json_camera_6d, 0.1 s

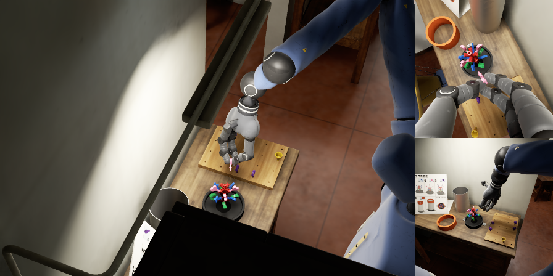R 80 62 1908, -19 80 57, -66 -54 53, 0, tips 0 -7 175, 15 10 177, -15 2 175. Camera 1655, 2 -63 -78
{"arm": {"position": [0.080, 0.062, 1.908], "rotation": [-0.728, 0.274, -0.628, -0.658, -0.535, 0.529], "gripper": 0.000, "thumb": [0.000, -0.007, 0.175], "index": [0.015, 0.010, 0.177], "middle": [-0.015, 0.002, 0.175]}}

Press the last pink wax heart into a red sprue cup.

{"arm": {"position": [0.062, 0.079, 1.910], "rotation": [-0.629, 0.354, -0.693, -0.752, -0.503, 0.426], "gripper": 0.000, "thumb": [0.000, 0.014, 0.164], "index": [0.015, -0.014, 0.165], "middle": [-0.015, -0.011, 0.168]}}
